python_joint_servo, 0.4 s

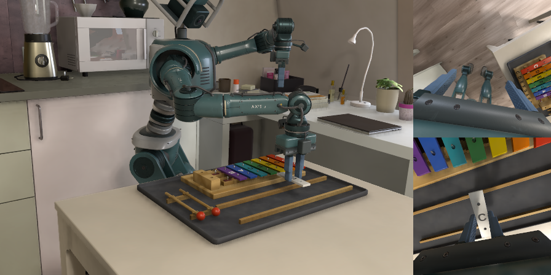R joints 55 70 -50 80 78 -94 -124, 455 -509 915, 0 0 -100, 78 63 0, 26. L joints 105 14 -80 90 -75 103 -101, 417 2 1113, 0 0 -100, 0 -100 0, 110. Torso joints 391. Base. Camera 369 -1697 1334, -13 96 -26, 99 14 2
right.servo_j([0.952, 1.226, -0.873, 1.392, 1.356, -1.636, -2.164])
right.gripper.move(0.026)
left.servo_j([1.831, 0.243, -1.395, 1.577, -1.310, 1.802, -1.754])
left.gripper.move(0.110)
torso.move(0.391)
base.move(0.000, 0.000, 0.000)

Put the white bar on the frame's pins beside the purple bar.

right.servo_j([0.882, 1.345, -0.826, 1.556, 1.428, -1.642, -1.560])
right.gripper.move(0.018)
